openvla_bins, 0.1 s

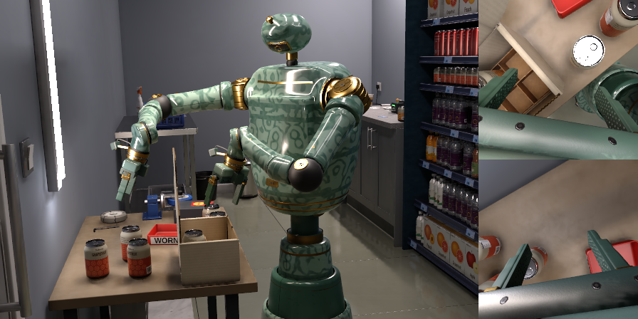R -368 108 1857, -35 91 21, 11 -18 98, 80. L -55 131 1826, -29 92 28, 71 2 70, 110. Base. Camera 1417, -4 -98 -18

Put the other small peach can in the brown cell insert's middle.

128 128 128 128 128 128 186 128 128 136 134 115 124 255 128 128 128
